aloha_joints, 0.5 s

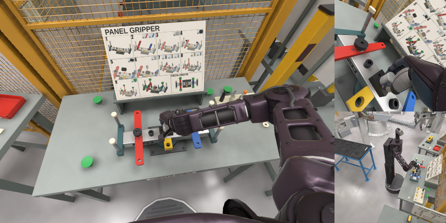R joints 69 38 -109 115 18 -59 84, 447 -52 111, 3 0 -100, 94 34 3, 19, tips 13 22 104, 20 53 105, 5 53 105, -8 35 47, -18 35 43. Torso joints 810. Base. Head -8 55. Camera 122 -12 692, 57 -8 -82, -14 -99 0
[1.203, 0.669, -1.903, 2.006, 0.315, -1.036, 1.457, 0.23, 0.013, 0.022, 0.104, 0.020, 0.053, 0.105, 0.005, 0.053, 0.105, -0.008, 0.035, 0.047, -0.018, 0.035, 0.043, 0.810, 0.000, 0.000, 0.000, -0.141, 0.959]

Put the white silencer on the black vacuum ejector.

[1.219, 0.673, -1.899, 2.017, 0.344, -1.039, 1.448, 0.38, 0.012, 0.014, 0.105, 0.020, 0.062, 0.106, 0.005, 0.061, 0.105, -0.008, 0.035, 0.047, -0.018, 0.035, 0.042, 0.810, 0.000, 0.000, 0.000, -0.139, 0.959]
